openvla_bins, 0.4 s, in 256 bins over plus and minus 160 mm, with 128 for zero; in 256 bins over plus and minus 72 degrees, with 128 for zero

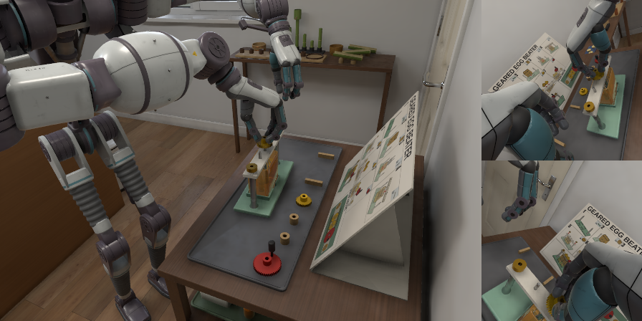R 60 -67 888, 10 84 54, 99 -7 -7, 7, tips 22 43 153, 34 70 154, 9 72 154. L 133 -212 1035, 6 84 54, -40 -48 78, 35, tips 21 -30 153, 34 -86 155, 9 -86 155. Base. Camera 605, -6 -84 -54

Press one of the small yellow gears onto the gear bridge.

129 140 135 128 128 128 0 128 128 128 128 128 128 128 128 128 128 128 128 128 128 128 76 128 128 128 128 128 128 128 128 128 128 128 128
